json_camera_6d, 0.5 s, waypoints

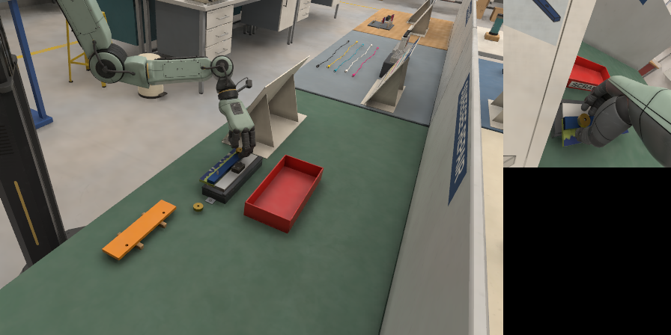R -38 -64 1193, -10 81 58, 49 54 -69, 38, tips 20 27 149, 31 84 150, 8 84 150, -13 48 80. Base. Camera 712, 10 -81 -57
{"arm": {"position": [-0.038, -0.064, 1.193], "rotation": [0.869, -0.215, 0.446, 0.486, 0.543, -0.685], "gripper": 0.038, "thumb": [0.020, 0.027, 0.149], "index": [0.031, 0.084, 0.150], "middle": [0.008, 0.084, 0.150], "ring": [-0.013, 0.048, 0.080]}, "base": [0.000, 0.000, 0.000]}

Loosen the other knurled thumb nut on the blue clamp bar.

{"arm": {"position": [-0.038, -0.063, 1.193], "rotation": [0.864, -0.220, 0.453, 0.494, 0.541, -0.680], "gripper": 0.027, "thumb": [0.020, 0.034, 0.149], "index": [0.031, 0.078, 0.150], "middle": [0.008, 0.078, 0.150], "ring": [-0.013, 0.048, 0.080]}, "base": [0.000, 0.000, 0.000]}
